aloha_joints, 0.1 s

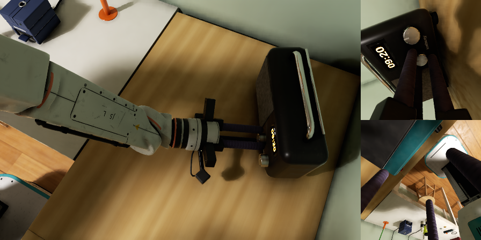R joints 125 19 78 111 92 95 -123, 432 52 1119, 0 0 -100, 0 -100 0, 116. L joints 109 21 -17 85 -19 66 -102, 761 616 907, 88 43 -20, -21 -1 -98, 25. Torso joints 759. Camera 727 366 1463, -22 36 -91, 89 46 -4
[1.905, 0.360, -0.300, 1.490, -0.323, 1.144, -1.786, 0.22, 2.179, 0.336, 1.365, 1.940, 1.609, 1.666, -2.150, 1.00, 0.759]

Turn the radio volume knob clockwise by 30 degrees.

[1.894, 0.316, -0.328, 1.493, -0.264, 1.137, -1.888, 0.14, 2.178, 0.336, 1.365, 1.942, 1.609, 1.664, -2.148, 1.00, 0.760]
